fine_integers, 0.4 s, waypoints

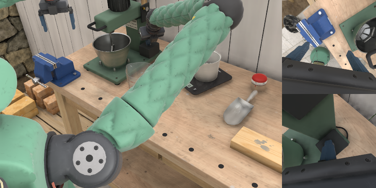R 948 -430 101, 55 18 -82, 27 -96 -3, 0. L 843 -49 267, 0 0 -100, 0 -100 0, 110. Camera -456 -378 873, 79 0 -61, -5 -100 -7
94843,-43034,10063,-28688,-3790,-9045,0,84319,-4886,26711,-31396,2,26,11000

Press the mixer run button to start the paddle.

94861,-43003,11418,-28698,-3779,-8945,3,84412,-4910,26656,-31391,12,48,11000
